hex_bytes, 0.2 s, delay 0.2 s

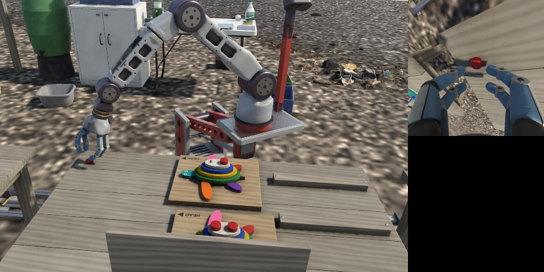R -416 698 1102, -35 92 -16, 88 26 -40, 37, tips 19 -27 147, 18 27 147, -18 27 146, -18 -27 147. Camera 752, 1 49 87, 100 -2 0

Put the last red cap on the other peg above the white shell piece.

7EE7EA83C7438C6801B39800800800800800800800800800800800800
